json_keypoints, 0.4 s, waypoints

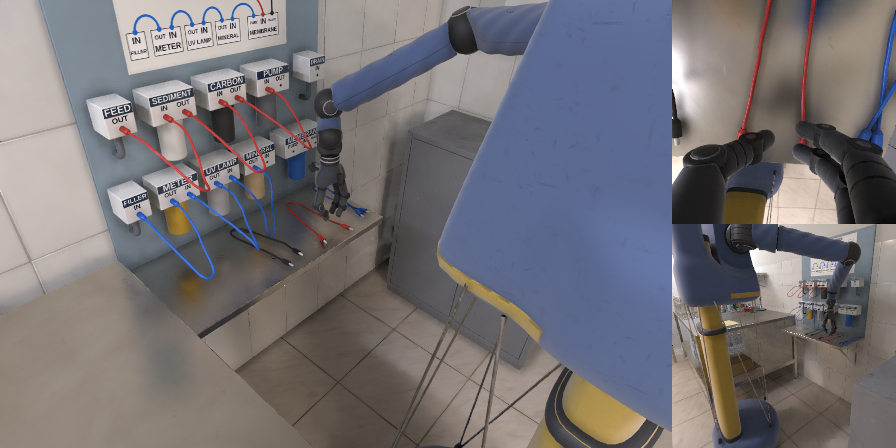R 763 -183 824, -7 0 -100, 8 -100 0, 22, tips 0 -23 176, 15 22 178, -15 22 178. Base. Camera -124 678 1644, 58 -58 -57, -69 -73 4
{"arm": {"points": [771.4, -183.1, 943.4, 761.0, -162.3, 823.8, 764.3, -204.4, 823.6], "thumb": [0.0, -22.6, 176.3], "index": [15.2, 22.4, 177.7], "middle": [-15.2, 21.8, 178.0]}, "base": [0.0, 0.0, 0.000]}

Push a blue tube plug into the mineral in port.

{"arm": {"points": [800.5, -277.8, 941.6, 797.1, -256.3, 821.7, 798.9, -299.3, 821.7], "thumb": [0.0, -23.1, 176.5], "index": [15.2, 22.2, 177.9], "middle": [-15.2, 21.7, 178.7]}, "base": [0.1, 0.0, 0.000]}
